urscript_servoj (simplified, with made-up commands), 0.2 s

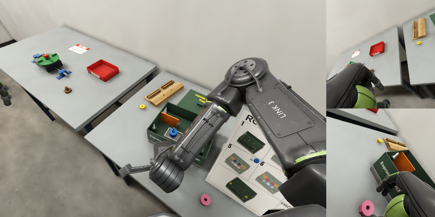R joints 85 14 -125 129 35 -93 137, 329 -50 60, 1 -1 -100, 99 -16 1, 48, tips 15 16 125, 24 79 126, 6 78 125, -10 40 66, -21 39 59. L joints 111 82 -91 117 91 -71 17, 434 332 333, 0 0 -100, -94 34 0, 11, tips 15 -29 124, 15 -65 126, 6 -44 74, -10 -40 66, -21 -39 59. Torso joints 462. Base. Camera 99 -13 628, 64 -13 -76, -20 -98 0
right: servoj([1.4865, 0.2385, -2.1893, 2.2579, 0.6031, -1.6303, 2.3993])
right: rq_move(128)
right: set_thumb([0.015, 0.016, 0.125])
right: set_index([0.024, 0.079, 0.126])
right: set_middle([0.006, 0.078, 0.125])
right: set_ring([-0.010, 0.040, 0.066])
right: set_little([-0.021, 0.039, 0.059])
left: servoj([1.9410, 1.4245, -1.5890, 2.0376, 1.5865, -1.2359, 0.2997])
left: rq_move(226)
left: set_thumb([0.015, -0.029, 0.124])
left: set_index([0.015, -0.065, 0.126])
left: set_middle([0.006, -0.044, 0.074])
left: set_ring([-0.010, -0.040, 0.066])
left: set_little([-0.021, -0.039, 0.059])
set_torso([0.462])
set_base([0.000, 0.000, 0.0000])

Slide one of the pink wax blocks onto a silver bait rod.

right: servoj([1.4510, 0.2299, -2.1899, 2.2392, 0.5799, -1.6422, 2.3991])
right: set_thumb([0.015, 0.016, 0.124])
left: rq_move(227)
left: set_thumb([0.015, -0.028, 0.124])
left: set_middle([0.006, -0.043, 0.074])
left: set_little([-0.021, -0.039, 0.058])
set_base([0.000, 0.000, 0.0003])
